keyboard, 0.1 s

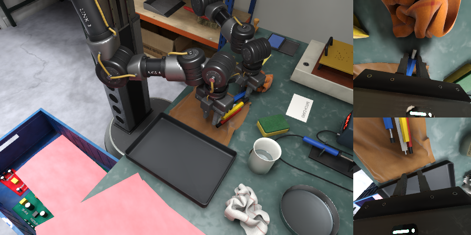R 113 647 500, 0 100 0, 71 0 -70, 28. L 269 720 681, 4 100 3, 63 0 -78, 21. Base. Camera 741, 0 79 61, 100 0 0

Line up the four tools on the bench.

L> a2 w1 q1 x8
